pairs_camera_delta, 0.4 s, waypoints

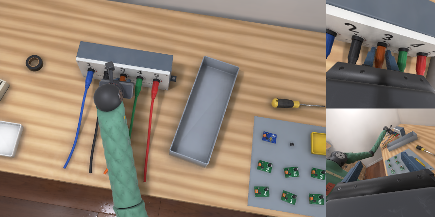R 788 209 946, -98 -14 14, 20 -77 60, 110. L -145 -97 1312, 11 -31 95, 99 14 -7, 30. Camera 1280, 2 -34 -94

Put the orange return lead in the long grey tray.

R: position x=+0 y=+0 z=+0 rotation rx=+0.1 ry=+0.0 rz=+0.0 | L: position x=-1 y=+0 z=-5 rotation rx=+7.7 ry=-25.9 rz=+10.0
